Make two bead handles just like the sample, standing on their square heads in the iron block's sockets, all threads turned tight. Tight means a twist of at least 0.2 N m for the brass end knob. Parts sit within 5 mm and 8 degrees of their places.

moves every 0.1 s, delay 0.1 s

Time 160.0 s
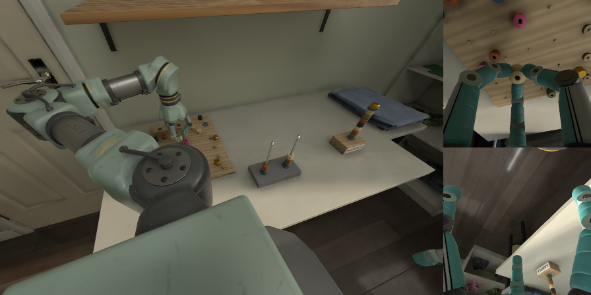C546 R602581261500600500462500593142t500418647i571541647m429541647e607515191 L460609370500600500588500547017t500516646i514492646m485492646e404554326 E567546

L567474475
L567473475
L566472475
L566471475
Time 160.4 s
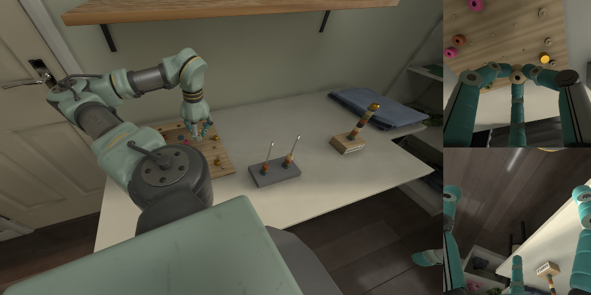C546 R602581261500600500462500593142t500418647i571541647m429541647e607515191 L481602363500600501588500547017t500516646i514492646m485492646e413554339 E567546

L565469476
L564468476m513506494
L564466476
L564466476
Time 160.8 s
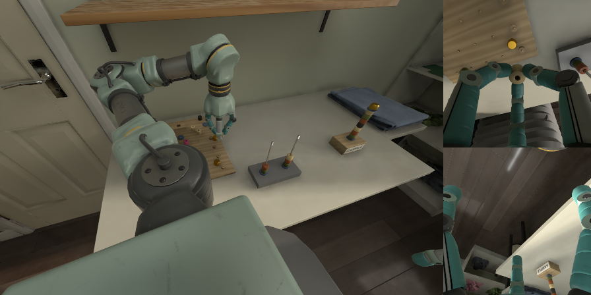C546 R602581261500600500462500593142t500418647i571541647m429541647e607515191 L500593357500600500588500547017t500516646i514492646m485492646e430552354 E567546

L565466476
L565468475
L566473475
L564478475e583487516
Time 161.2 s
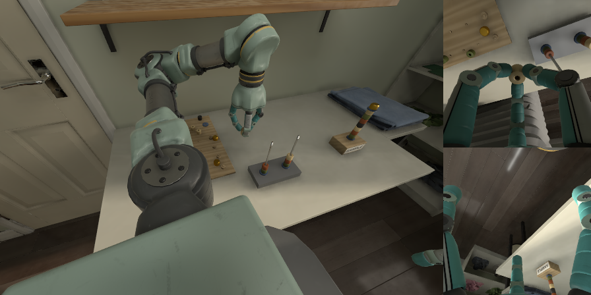C546 R602581261500600500462500593142t500418647i571541647m429541647e607515191 L522583349500600500588500547017t500516646i514492646m485492646e460549368 E567546

L555484479e569489510
L543489483
L527492489
hold
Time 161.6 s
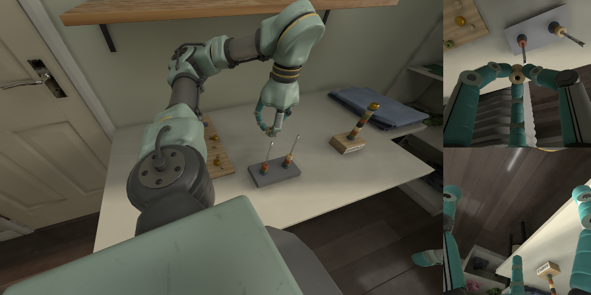C546 R601581261499600500462500593142t500418647i571541647m429541647e606515191 L536579344500600500588500547017t500516646i514492646m485492646e476546371 E567546

hold
hold
hold
L500507498
L499515498i486507492m514505493
